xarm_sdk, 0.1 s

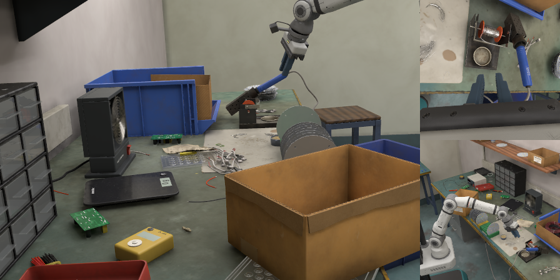R 644 -285 959, 40 -24 -88, 47 -78 42, 19. Camera 250 1390 1201, 36 -89 -27, -93 -36 -5
arm.set_servo_cartesian([644.1, -284.7, 959.3, 154.4, -11.4, 36.5])
arm.set_gripper_position(151)

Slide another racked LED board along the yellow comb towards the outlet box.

arm.set_servo_cartesian([626.4, -233.0, 959.8, 157.9, -10.2, 33.8])
